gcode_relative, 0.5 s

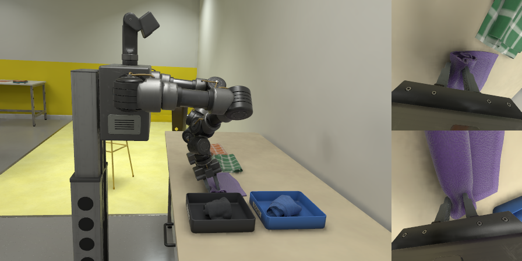R 409 -71 843, 36 3 -93, 93 8 36, 29. L 400 129 844, 36 3 -93, 93 7 36, 29. Base. Camera 159 -1328 1385, 12 97 -22, 99 -12 5

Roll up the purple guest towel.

T1 G91 G1 X0.9 Y0.3 Z2.1 A-0.1 B0.9 C0.0 S7.0
T2 G91 G1 X0.3 Y-0.1 Z1.9 A-0.3 B0.8 C-0.2 S7.7
